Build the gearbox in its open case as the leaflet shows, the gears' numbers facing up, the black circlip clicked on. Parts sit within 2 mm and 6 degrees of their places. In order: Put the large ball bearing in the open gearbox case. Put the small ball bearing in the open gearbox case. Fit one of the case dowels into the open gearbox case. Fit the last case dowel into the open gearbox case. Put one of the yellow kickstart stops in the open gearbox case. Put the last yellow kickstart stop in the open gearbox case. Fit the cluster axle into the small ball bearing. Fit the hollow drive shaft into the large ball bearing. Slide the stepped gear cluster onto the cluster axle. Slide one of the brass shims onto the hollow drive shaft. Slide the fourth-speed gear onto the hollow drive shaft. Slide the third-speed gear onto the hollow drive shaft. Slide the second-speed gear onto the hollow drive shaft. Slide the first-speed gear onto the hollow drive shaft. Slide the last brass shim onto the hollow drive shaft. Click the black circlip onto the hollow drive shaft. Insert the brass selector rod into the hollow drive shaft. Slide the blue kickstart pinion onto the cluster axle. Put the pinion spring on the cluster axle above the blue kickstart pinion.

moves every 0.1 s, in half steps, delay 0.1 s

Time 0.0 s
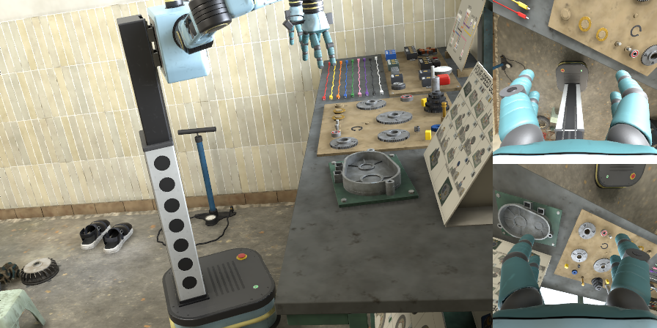C522 R535589655500600500476500597112t519434631i519566631m481566631r481434631e465541623 L531596758500600500524500403112t519566631i519434631m481434631r481566631e482551817

R496498501 L497498502
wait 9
B501500497
B503499490
B506497480
B509496469
B512495460
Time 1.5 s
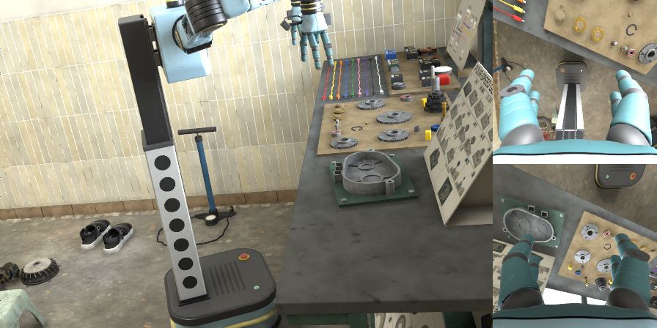C522 R532589648500600500481500598112t519434631i519566631m481566631r481434631e461541620 L534596751500600500519500402112t519566631i519434631m481434631r481566631e489551812

B515493451
B517492443
B518491437
B520490431
B521490426
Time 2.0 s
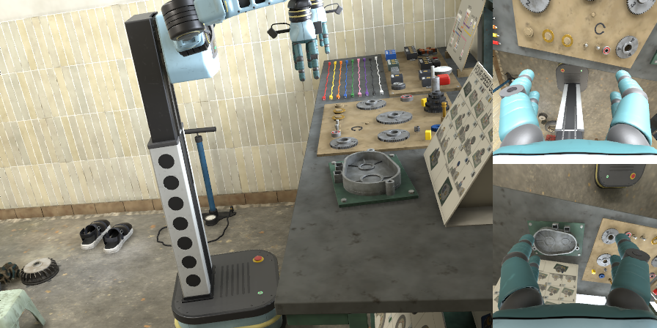C522 R519589621500600500504500600112t519434631i519566631m481566631r481434631e444541610 L544596722500600500497500400112t519566631i519434631m481434631r481566631e513551791

B522489423
L497500502 B523488421
B524489420
B523489421
B522489423
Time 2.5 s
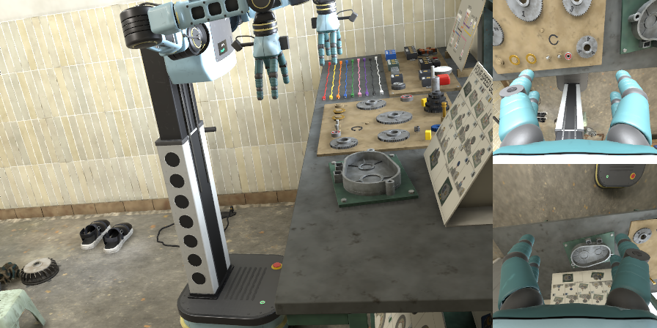C522 R494589591500600500533500594112t519434631i519566631m481566631r481434631e418541603 L547596680500600500467500406112t519566631i519434631m481434631r481566631e538551755

B521489427
B520490432
B518491438
B516493445
R499498506 B514494453
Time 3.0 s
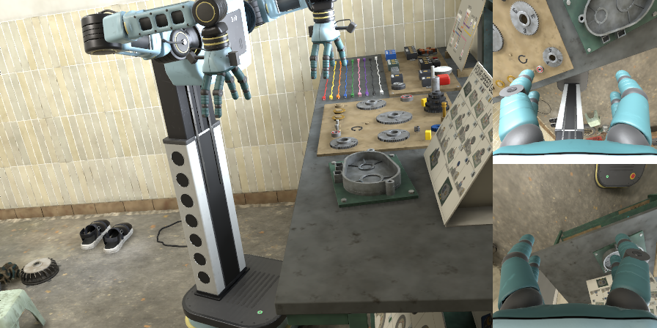C522 R466589573500600500555499583112t519434631i519566631m481566631r481434631e395541603 L539596645500600501445500417112t519566631i519434631m481434631r481566631e550551721

B511495461
B508496471
B506498481
hold
hold
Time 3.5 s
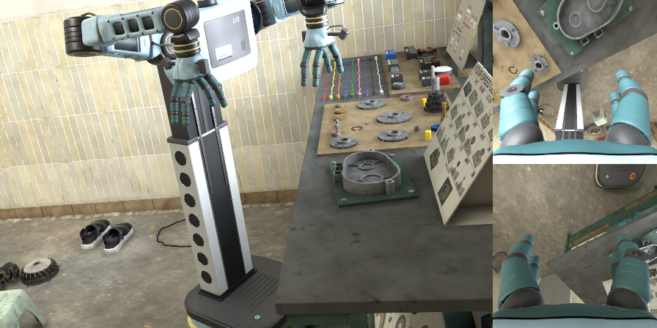C522 R454589568500600500563499578112t519434631i519566631m481566631r481434631e387541605 L534596633500600501437501422112t519566631i519434631m481434631r481566631e552551707

hold
hold
hold
hold
hold
